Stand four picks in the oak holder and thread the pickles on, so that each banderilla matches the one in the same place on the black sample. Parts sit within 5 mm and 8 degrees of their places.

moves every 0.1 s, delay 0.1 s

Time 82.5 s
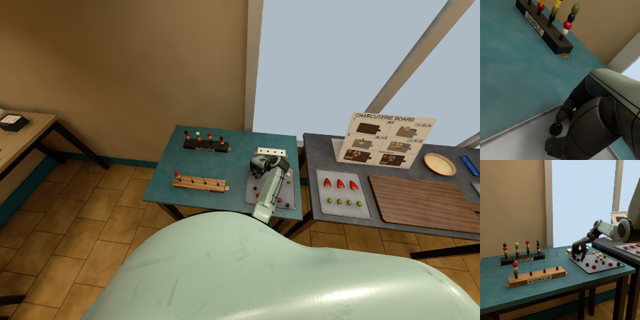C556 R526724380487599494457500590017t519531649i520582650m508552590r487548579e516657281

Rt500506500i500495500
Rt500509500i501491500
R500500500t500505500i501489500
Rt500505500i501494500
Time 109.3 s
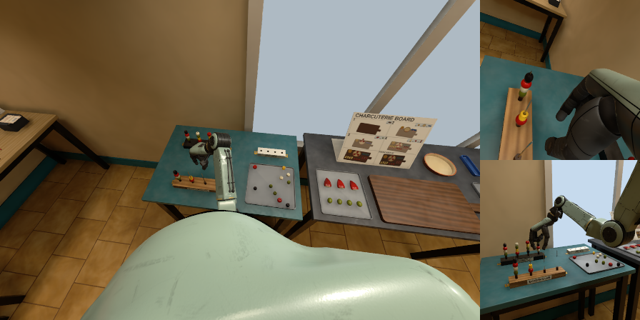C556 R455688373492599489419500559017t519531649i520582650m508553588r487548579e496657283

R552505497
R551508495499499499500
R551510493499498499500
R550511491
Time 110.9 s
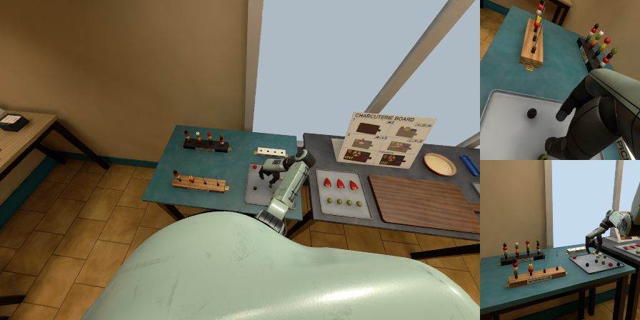C556 R543710361492599488415499553017t519531649i520582650m508552590r487548579e527652285

R511518498
R504512499500499499500
R501506500
hold
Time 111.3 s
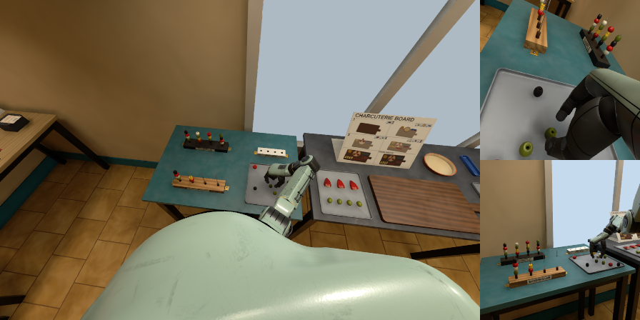C556 R549718360492599488415500552017t519531649i520582650m508552590r487548579e531650287

hold
hold
R499507500
R498514501500501500500
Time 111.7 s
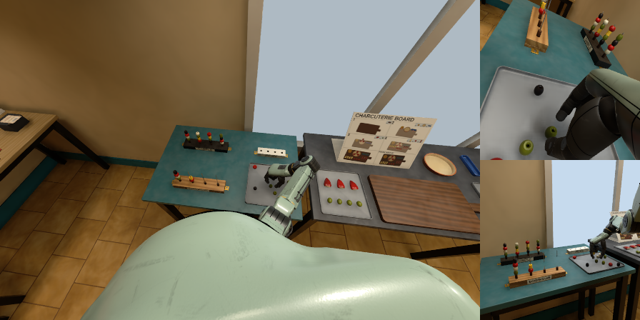C556 R550719360493599488415500552017t519531649i520582650m508552590r487548579e531650287

R498513502
R499509501
R500505500
hold
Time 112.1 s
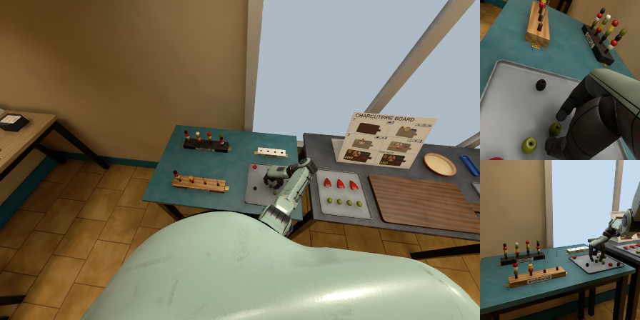C556 R549724360493599488415500553017t519531649i520582650m508552590r487548579e532649288

hold
R499501500t500502500
Rt500505500i500496500
R500501500t500509500i500493501
Rt500511500i501490501
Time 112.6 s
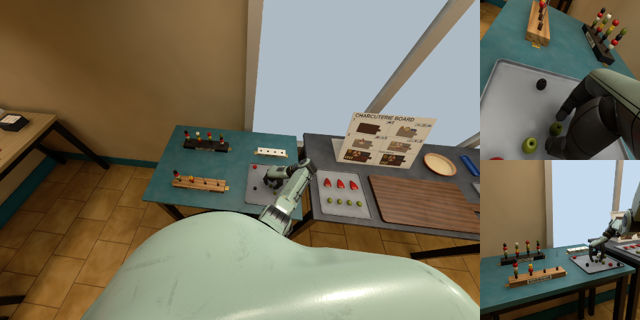C556 R549725360493599488415500553015t520533649i520581650m508552590r487548579e532649288

Rt500504500
R500499500t500499500i500497500
R499494500t501504498i501493497m500500499
R498487500t501511496i501490496m500500496r500500497
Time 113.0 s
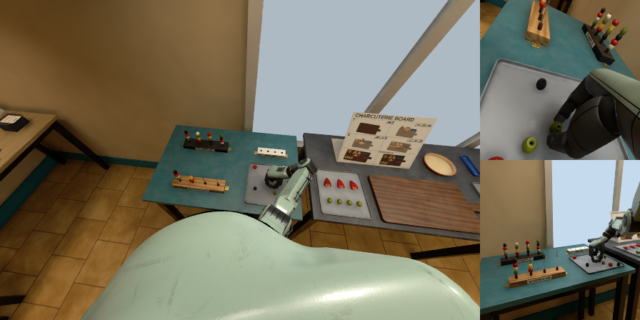C556 R549725360493599488415500553006t519538649i521574651m508552590r487548579e532649288

R491477500t502515496i502488496r500500496
R482470501m500500496
R470469501m500500496r500500496
R460470502t502512496m500500496
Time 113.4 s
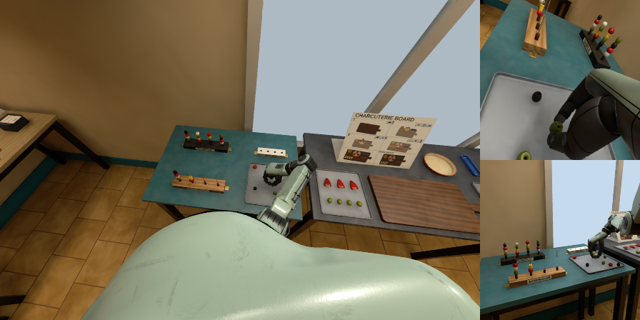C556 R545715361493599489415500553004t519540648i521573650m508553586r487548576e528652285

R454474503m500500496r500500497
R452478503m500500496r500501497
R451481503
R450482503m500500496r500501497
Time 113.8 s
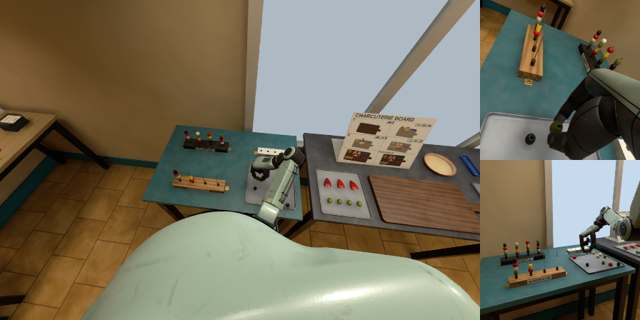C556 R526703362494599488415501553004t519540648i521573650m508553581r487548572e519656281

R450483503
R450484503t502512497m500501497r500501498
R450485504
R450485504
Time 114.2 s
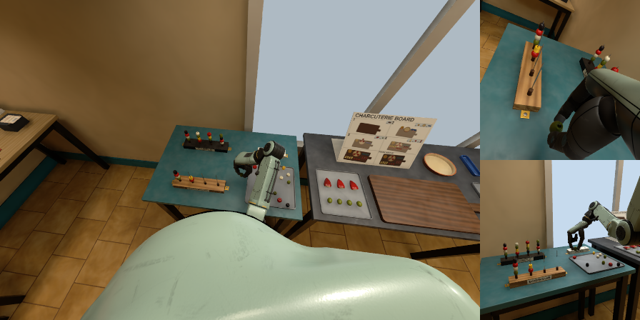C556 R504696363494599488415501553004t519540648i521573650m508553577r487550569e510658279

R450485503r500502499
R450485503
R449486503
R449487503
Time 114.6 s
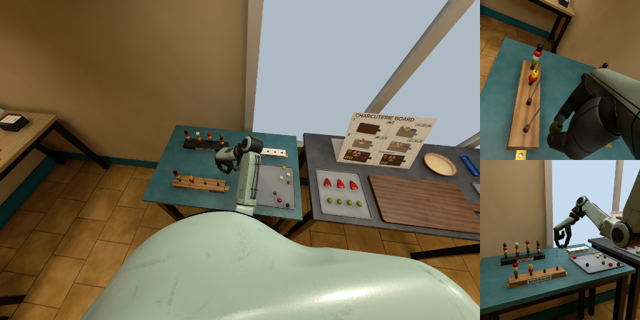C556 R481689365494599488415501553005t519540648i521573650m508554576r487552568e504659279

R449488502
R449490502
R450492502
R452496503
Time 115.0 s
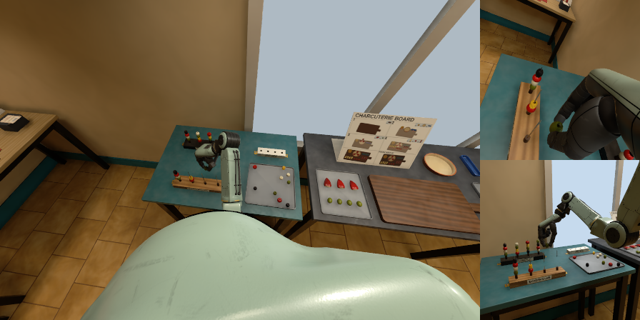C556 R458684366493599488415501553005t519540648i521573650m508554576r487552568e497658281

R458501502
R467506501
R479507501
R489506501
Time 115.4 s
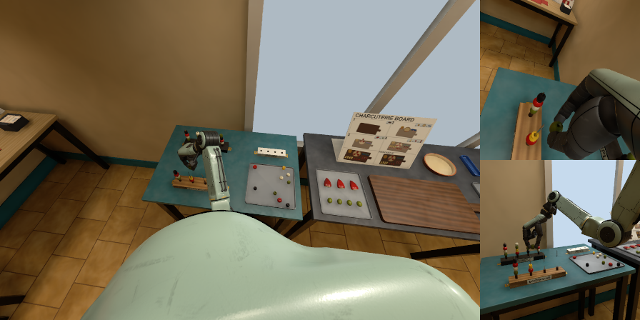C556 R440684367493599488415501553005t519540648i521573650m508554576r487552568e491657283

R495503501
R499501500
hold
hold
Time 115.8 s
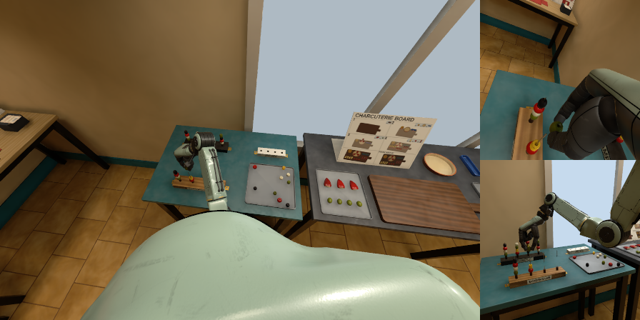C556 R436685367493599488415500553005t519540648i521573650m508554576r487552568e489657283

R500502497
R500503495
R500504495
R500504497
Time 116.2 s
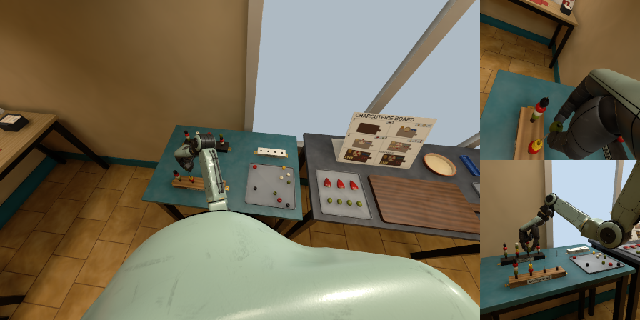C556 R436686366493599488415500553005t519540648i521573650m508554576r487552568e490657282

R500506499
R500510500
R500515500
R500519500
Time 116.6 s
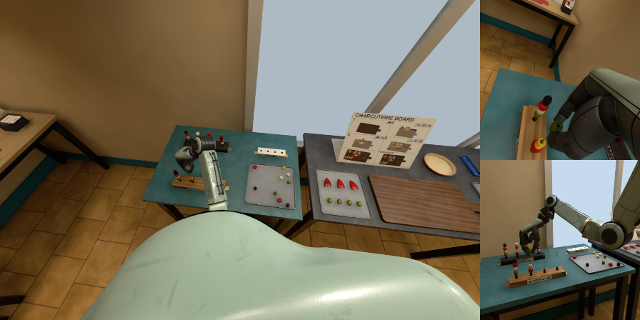C556 R436689365493599488415500553005t519540648i521573650m508554576r487552568e490658281

R500524500
R500525500
R500520500
R500512499
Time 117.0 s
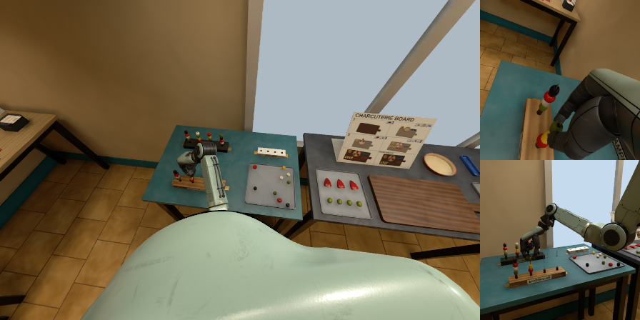C556 R436699365493599488415500553005t519540648i521573650m508554576r487552568e491659279

R500505499
hold
R500500500
hold
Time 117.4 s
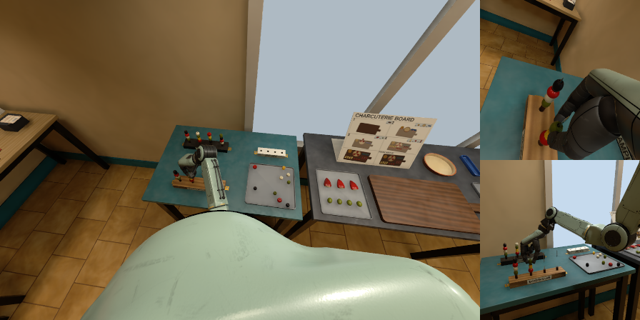C556 R436702365493599488415500553005t519540648i521573650m508554576r487552568e491659278

Rt502509497i501491497
R500501500t501503499i501497499
Rt500499500i500501500
hold
Rt500499500i500501500
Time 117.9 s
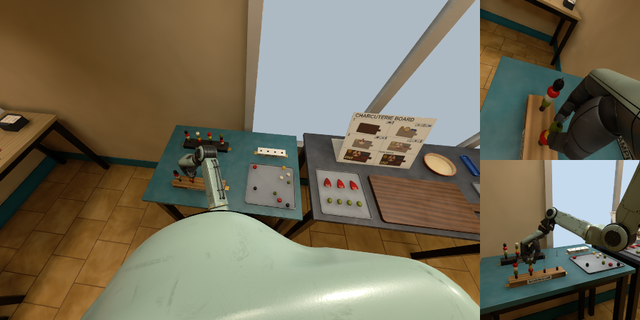C556 R436703365493599488415500553007t520538648i521574650m508554576r487552568e491659278

Ri500501500
R500499500t500497500i499503500
R500494500t500493500i499506500m500499503r500498503
R501487501t500493500i499507500m500497505r500499506
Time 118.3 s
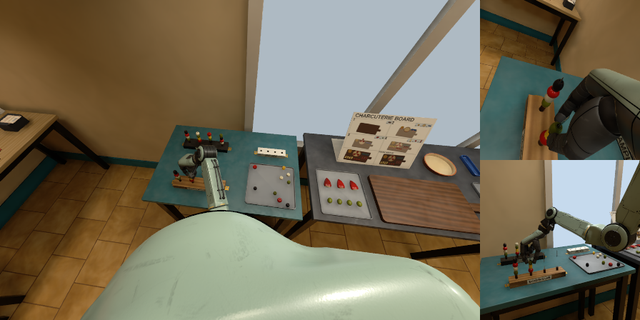C556 R436702365493599488415500553010t519536648i521577650m508554576r487552568e491659278

R506477504m500499509r500499506
R512469507t500497500m500500505r500499507
R525470512500502500500m500500503r500499506
R537476517499505500500m499500503r500498505
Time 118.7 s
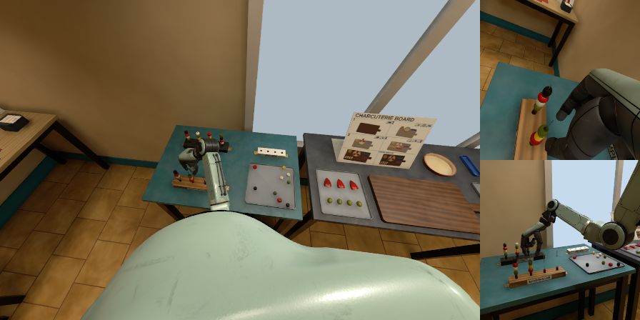C556 R440691367493599489416500553018t519530648i520583650m509552584r487550576e491658280

R546486516499507500500
R550494512500508500500
R552500507500509500500m500500503
R552503503500509499500
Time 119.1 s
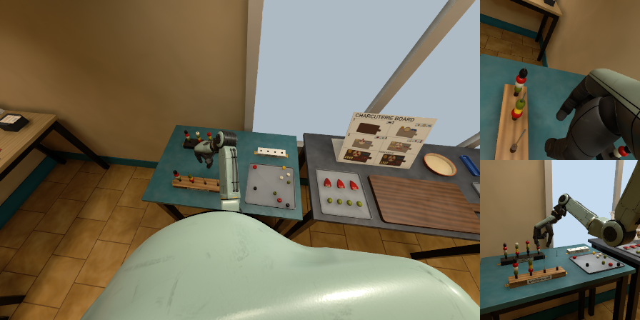C556 R461686373490599489422499563019t519530648i520583650m508552586r487548579e497657283

R551506500500509499500
R551508499499509499500m500501502
R552510498499509499500
R552511498500509499500m500501501
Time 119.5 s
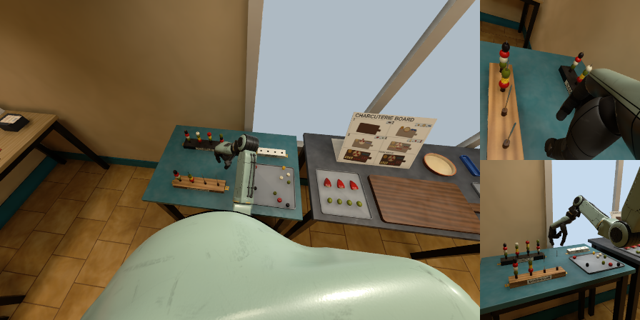C556 R484689374489599490432500573019t519530648i520583650m508552589r487548579e503659280

R551511498500510499500
R551510499500510499500
R551510499500509499500
R551511500500509499500
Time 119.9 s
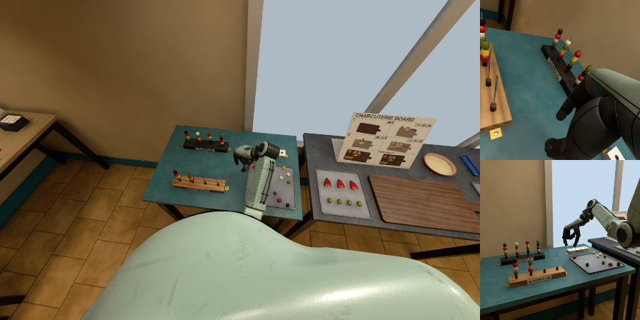C556 R507693373488599492444500583019t519530648i520583650m508552590r487548579e509659276

R552511501500509499500
R552511500500509499500
R551512500500509499500
R550513500500509499500
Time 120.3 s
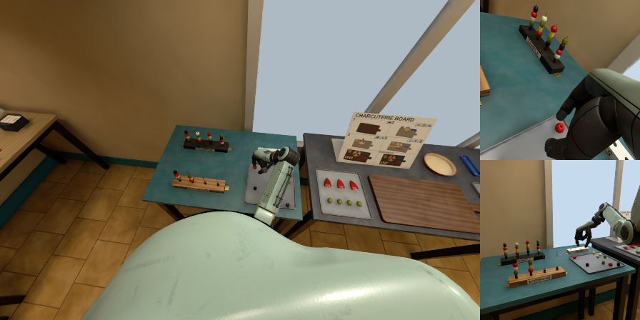C556 R530699373487599494456500590019t519530648i520583650m508552590r487548579e515658277

R550514500500509499500
R549517499500509499500
R547520500500508499500
R543524500500506499500
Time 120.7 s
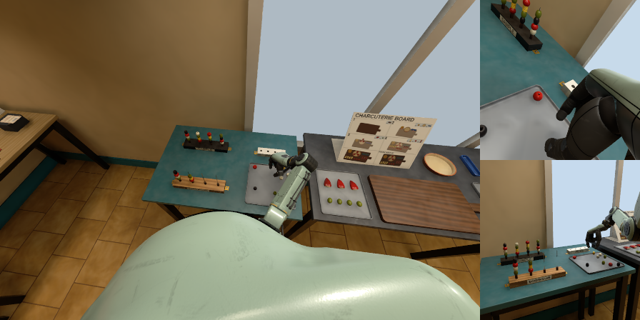C556 R553706373486599495468500595019t519530648i520583650m508552590r487548579e523656279

R533525501
R522524501500502499500
R511519500
R503512500
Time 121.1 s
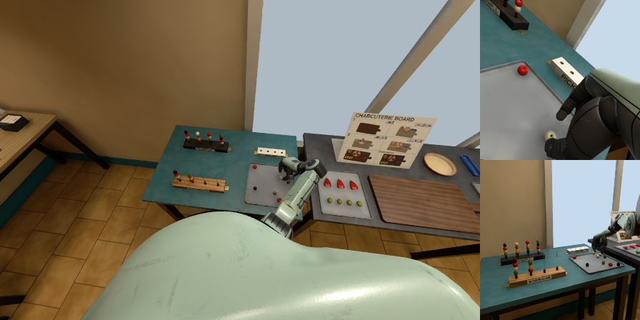C556 R566716373485599495473500596019t519530648i520583650m508552590r487548579e531652282

R500506500
hold
hold
R500507501501500499500
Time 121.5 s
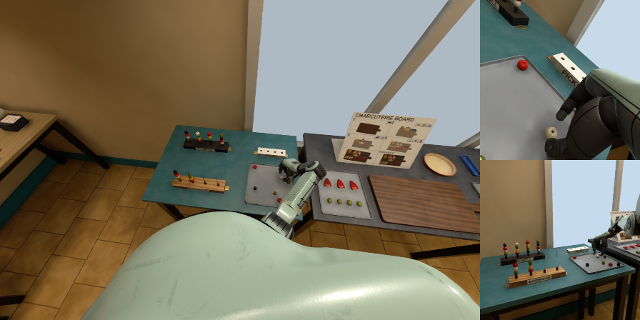C556 R566719373486599496473500596019t519530648i520583650m508552590r487548579e532652283

R499513502
R499513501
R500510501
R500505500
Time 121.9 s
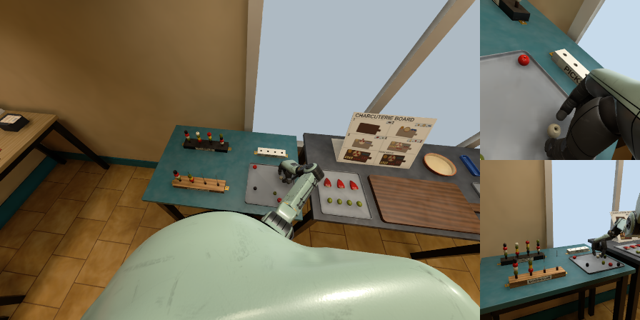C556 R566724373487599496473500596019t519530648i520583650m508552590r487548579e532651283

R500501500
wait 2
Rt500501500i500497499
R500501500t500504500i500493499
Rt500508500i501490500
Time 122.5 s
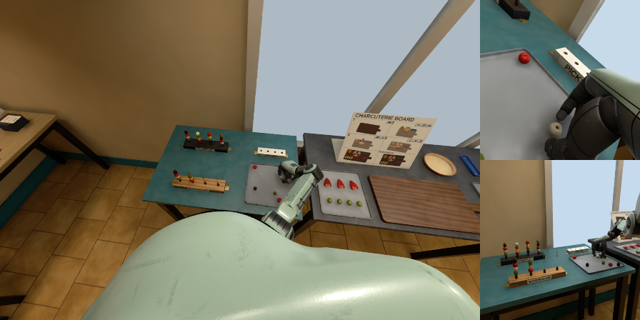C556 R566725374487599497473500596019t519530648i520583650m508552590r487548579e532651283

Rt500510500i501489500
Rt500510500i501494500
R500499500t500499500i500499500
R499494500t501503498i501495498m500500499r500500499
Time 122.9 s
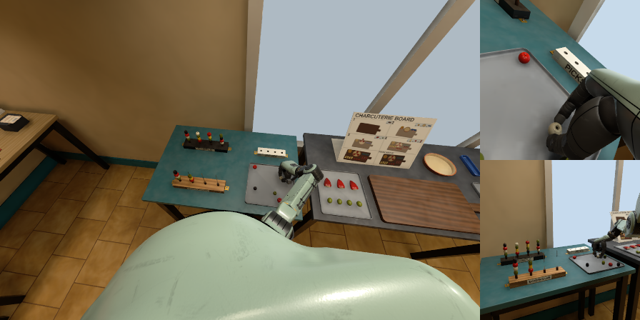C556 R566725374487599497473500596008t519537649i521574651m508553590r487548579e532651284

R498487500t501507497i502489496m500499496r500500496
R491477499t501512497i502488496
R480469498t501512497m500500496r500500496
R468469497t501512497m500500496r500500497
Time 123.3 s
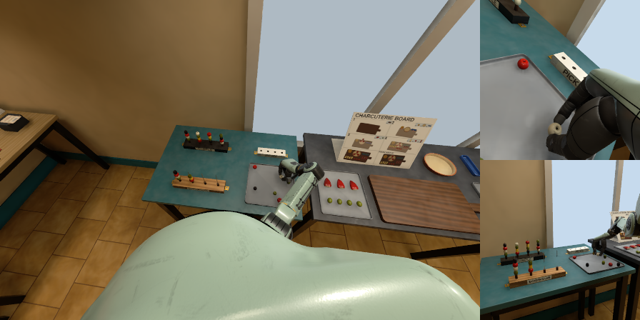C556 R564719373487599497473500596007t520536648i522572649m508552587r487548576e530653282

R458472497m500500496r500500497
R452476497m500500496r500501497
R450479496m500500496r500501497
R449482496
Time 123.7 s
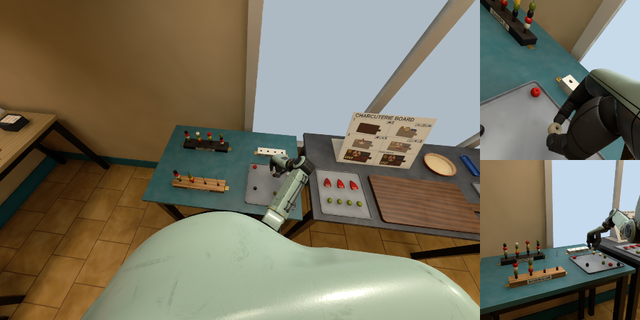C556 R548706372488599497473500596006t520537648i522572650m508552582r487549572e520658275

R449484496m500500496r500501497
R449486496
R448487496
R448487497m500501498r500501498
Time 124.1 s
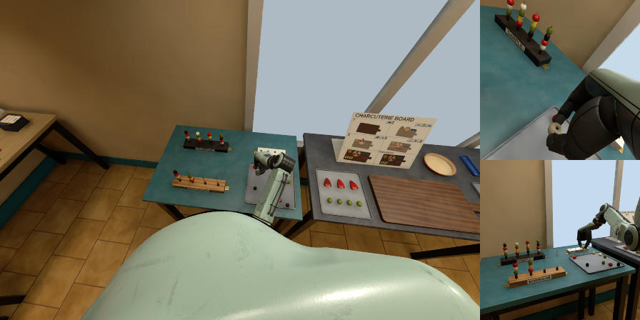C556 R525698371488599497473500596006t520537648i522572650m508552578r487550569e510661268

R449486497
R449487497
R448487497
R448487496
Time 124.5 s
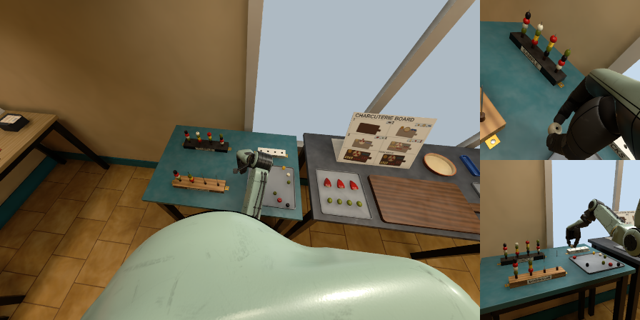C556 R502692369488599497473500596007t520537648i522572650m508553576r487551567e504663264

R449487497
R449488497
R448489497
R448490498
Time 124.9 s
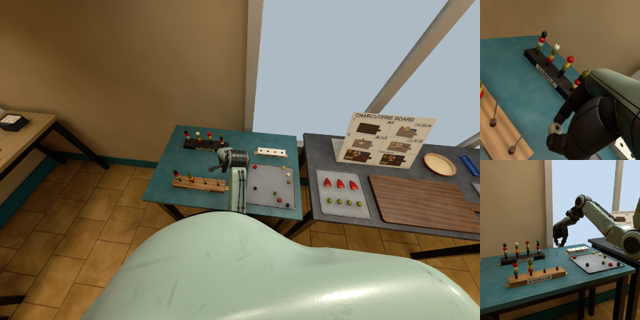C556 R479687368488599497473500596007t520537648i522572650m508553576r487551567e499663262

R449490498
R449492497
R450496497
R457502498
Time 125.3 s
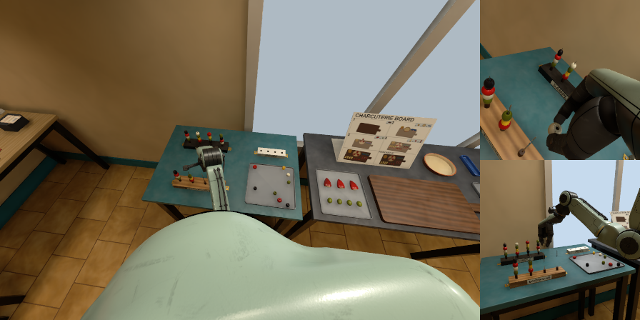C556 R456683366488599496473500596007t520537648i522572650m508553576r487551567e495663265

R466506498
R478507498
R488506499
R495503500
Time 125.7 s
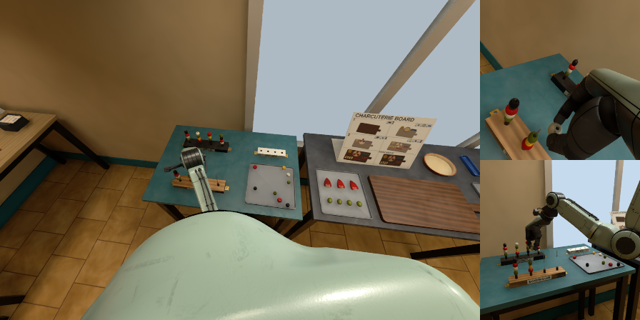C556 R440685366488599496473500596007t520537648i522572650m508553576r487551567e491662267

hold
R500500500
hold
R499500500
R497501499
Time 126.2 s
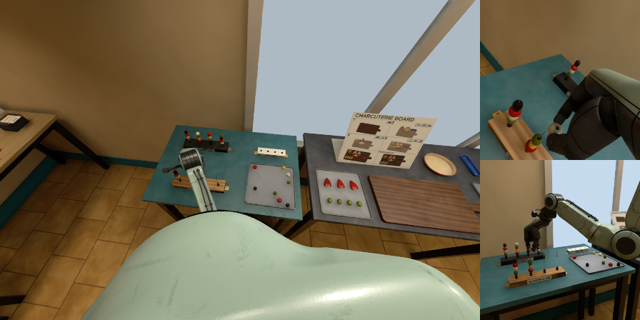C556 R439686366487599497473500596007t520537648i522572650m508553576r487551567e490662267

R494503499
R494504499
R496504500
R499506500
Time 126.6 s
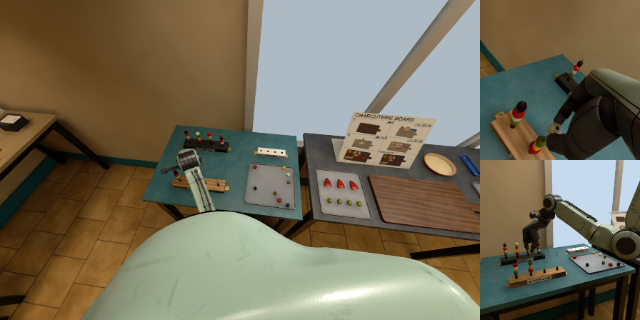C556 R436687365487599497473500596007t520537648i522572650m508553576r487551567e490662267

R500510500
R500515500
R500519499
R500517499
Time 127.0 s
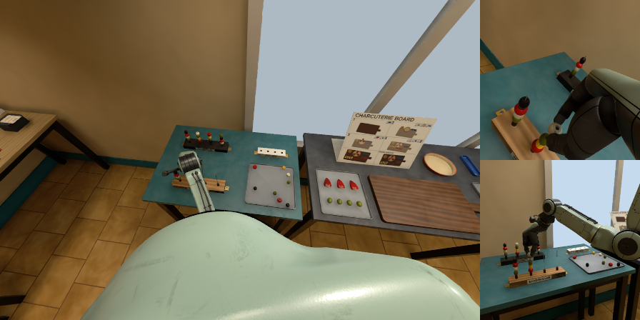C556 R436692365487599496473500596007t520537648i522572650m508553576r487551567e490662265

R500512500
R500505500
hold
hold
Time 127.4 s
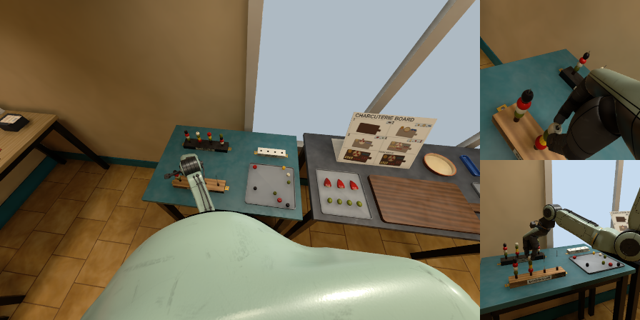C556 R436697365487599496473500596007t520537648i522572650m508553576r487551567e491663264

R500501500t501509498i501492498r500501500
Rt500503499i500497499r500501500
Rt500499500i500501500r500499500
Rr500499500
Rt500499500
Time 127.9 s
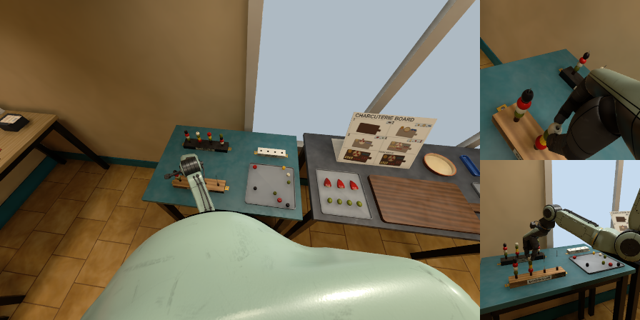C556 R436697365487599497473500596008t520536648i521573650m508553576r487552567e491663264

R500499500t500499500i500501500
R500494500t500497500i500503500
R502486500t500495500i499507500m500499503r500499504
R510477499t500496500m500500505r500499506
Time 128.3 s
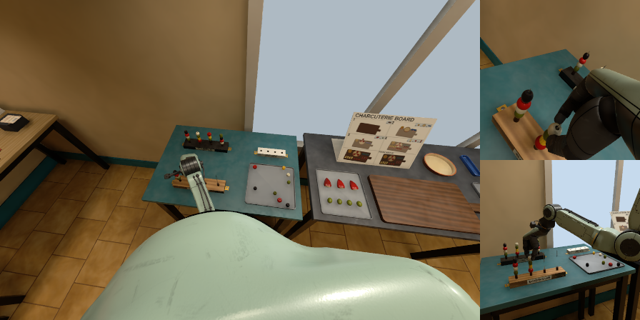C556 R436696365487599497473500596011t520534648i521575650m508553576r487551567e491663264

R521472498t500498500m500500507r500498509
R536476497m500500507
R548484495m500500504r500499506
R554495494m500500503
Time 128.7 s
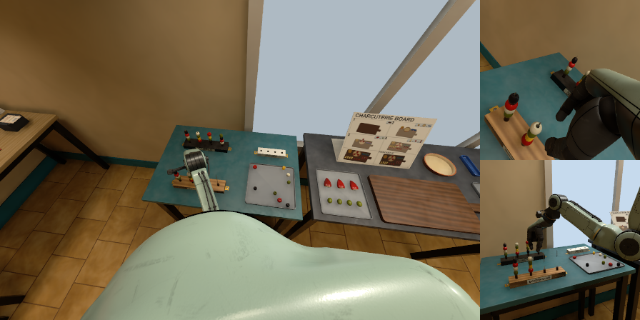C556 R446685364487599497473499596018t519531648i521581650m508553583r487548576e493663264

R555504494m500500503
R554510494r500500501
R553515495m500500503
R553518495m500500503r500500501
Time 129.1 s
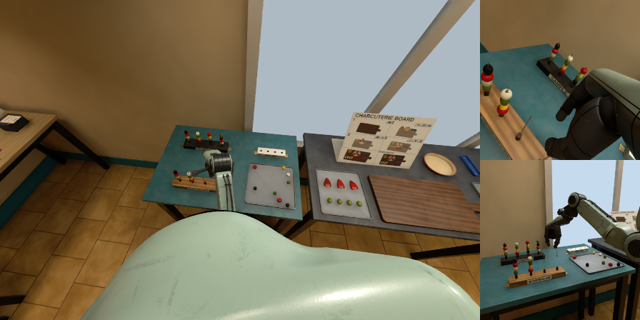C556 R469685362486599497473499596017t519530648i521581650m508553587r487548579e498664257

R552519495
R551521494
R550522495
R549524495
